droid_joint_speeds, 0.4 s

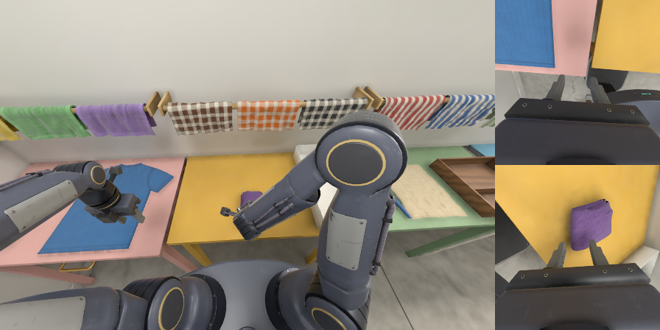R joints -44 37 5 135 -84 42 47, 334 -42 66, 49 -11 -86, 84 -21 50, 45. L joints -1 -7 -21 120 -25 61 -8, 290 360 172, -1 0 -100, 0 -100 0, 48. Torso joints 480. Base. Head -3 49. Camera 49 -3 691, 66 -3 -75, -5 -100 0

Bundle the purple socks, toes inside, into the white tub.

[0.11, -0.13, 0.06, -0.16, 0.57, 0.04, -0.13, 0.54, 0.00, 0.00, 0.00, 0.00, 0.00, 0.00, 0.00, 0.56, 0.000, 0.000, 0.000, 0.000, 0.00, 0.00]
